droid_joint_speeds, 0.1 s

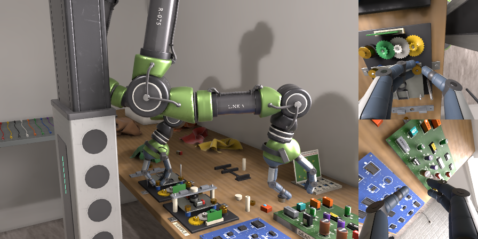R joints 31 -19 112 2 -109 2, 329 -364 948, 35 -20 -91, 76 -51 41, 37, tips 0 -28 145, 12 27 146, -12 26 146. L joints -42 -25 96 20 -106 30, 150 111 841, 0 0 -100, -98 20 0, 11, tips 0 15 145, 12 -14 146, -12 -14 146. Torso joints 826. Base. Camera -331 -967 1330, 46 86 -22, 88 -47 -2

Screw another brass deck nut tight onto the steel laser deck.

[0.00, 0.00, 0.00, 0.00, 0.00, 0.00, 0.71, 0.000, 0.000, 0.000, 0.000, 0.000, 0.000, 0.000, 0.000, 0.000, 0.57, -0.22, 0.12, 0.70, 0.71, 1.20, 0.87, 0.000, 0.009, 0.001, 0.000, -0.012, 0.000, 0.000, -0.010, 0.000, 0.000, 0.000, 0.000, 0.00]
